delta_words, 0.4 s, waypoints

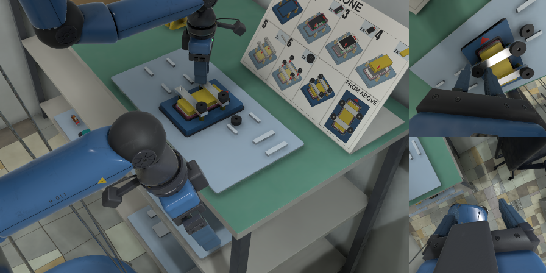R -4 698 499, 35 93 12, 37 -2 -93, 94. L 0 824 1022, 1 100 0, -14 0 -99, 33. Base. Camera 1723, 1 72 70, 100 -1 0

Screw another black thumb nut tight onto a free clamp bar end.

L down 1 cw 27 close 11 B500500500
